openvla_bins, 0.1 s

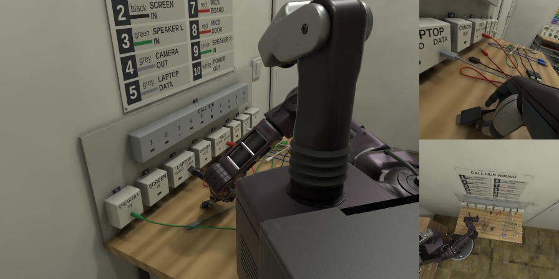R 16 183 934, -32 74 59, 58 -34 74, 14, tips 12 20 104, 13 58 106, 5 37 62, -8 34 52, -18 33 49. Base. Camera 1422, -5 -92 -40

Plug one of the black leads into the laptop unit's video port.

128 119 123 128 128 128 45 128 128 128 128 128 128 128 128 128 128 129 128 128 128 128 128 128 128
